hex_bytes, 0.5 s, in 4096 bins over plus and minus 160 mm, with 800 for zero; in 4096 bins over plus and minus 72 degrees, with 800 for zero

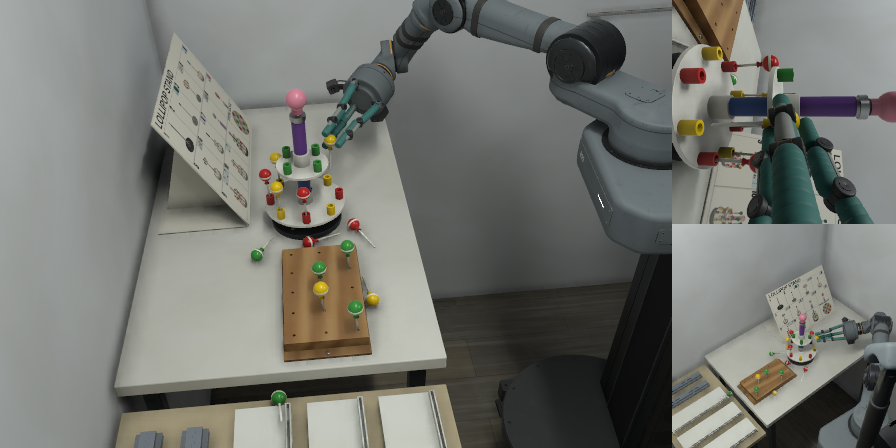R -42 748 1199, -49 19 -85, 48 -76 -44, 24. Base. Camera 906, -3 63 78, 100 4 0

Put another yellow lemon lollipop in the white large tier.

7D07567A17CC7D9862DFB800800800
